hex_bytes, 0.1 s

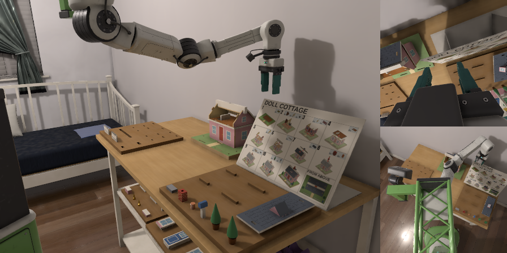R 311 202 1136, 2 100 1, 38 0 -92, 58. Base. Camera 1314, -1 29 96, 100 3 0

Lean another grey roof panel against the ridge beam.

7789058747FE8028EF620800800800
